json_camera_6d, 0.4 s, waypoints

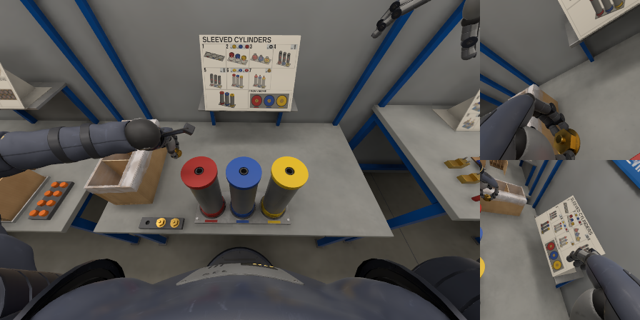R 359 -232 330, 0 58 82, -71 -57 41, 96, tips 15 -32 111, 21 124 112, 4 125 112, -12 126 109, -30 121 88. L -241 -34 593, -1 57 82, 27 79 -55, 26, tips 15 -24 124, 24 -65 125, 6 -66 125, -10 -42 56, -22 -42 51. Base. Head 0 55. Camera 1505, 0 -57 -82
{"right": {"position": [0.359, -0.232, 0.330], "rotation": [-0.703, 0.581, -0.410, -0.711, -0.574, 0.406], "gripper": 0.096, "thumb": [0.015, -0.032, 0.111], "index": [0.021, 0.124, 0.112], "middle": [0.004, 0.125, 0.112], "ring": [-0.012, 0.126, 0.109], "little": [-0.030, 0.121, 0.088]}, "left": {"position": [-0.241, -0.034, 0.593], "rotation": [0.962, -0.218, 0.163, 0.272, 0.792, -0.547], "gripper": 0.026, "thumb": [0.015, -0.024, 0.124], "index": [0.024, -0.065, 0.125], "middle": [0.006, -0.066, 0.125], "ring": [-0.010, -0.042, 0.056], "little": [-0.022, -0.042, 0.051]}, "base": [0.000, 0.000, 0.000], "head": [-0.001, 0.960]}

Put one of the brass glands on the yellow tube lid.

{"right": {"position": [0.360, -0.232, 0.330], "rotation": [-0.703, 0.581, -0.410, -0.711, -0.574, 0.406], "gripper": 0.096, "thumb": [0.015, -0.032, 0.111], "index": [0.021, 0.125, 0.112], "middle": [0.004, 0.125, 0.112], "ring": [-0.012, 0.126, 0.109], "little": [-0.029, 0.122, 0.088]}, "left": {"position": [-0.180, -0.107, 0.577], "rotation": [0.983, -0.150, 0.107, 0.184, 0.809, -0.559], "gripper": 0.012, "thumb": [0.017, -0.046, 0.118], "index": [0.022, -0.054, 0.122], "middle": [0.006, -0.057, 0.121], "ring": [-0.011, -0.042, 0.056], "little": [-0.021, -0.041, 0.052]}, "base": [0.000, 0.000, 0.000], "head": [0.000, 0.960]}
